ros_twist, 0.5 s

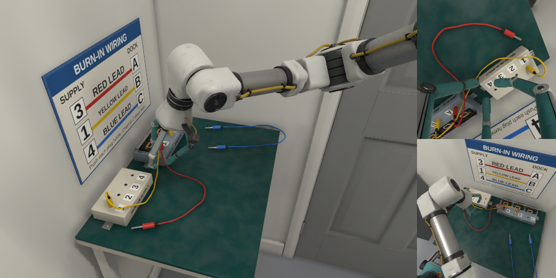R 611 -254 144, 35 -4 -94, 88 37 31, 31, tips 0 -22 200, 19 11 200, -19 11 200. Base. Camera 319 288 669, 22 -76 -60, -96 -28 0

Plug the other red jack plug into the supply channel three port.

twist: {linear: {x: -0.004, y: 0.099, z: -0.027}, angular: {x: -0.35, y: 0.38, z: 1.70}}
gripper: {position: 0.031}
thumb: {thumb_x: 0.000, thumb_y: 0.000, thumb_z: 0.000}
index: {index_x: 0.000, index_y: 0.000, index_z: 0.000}
middle: {middle_x: 0.000, middle_y: 0.000, middle_z: 0.000}
cmd_vel: {linear: {x: 0.000, y: 0.000}, angular: {z: 0.000}}
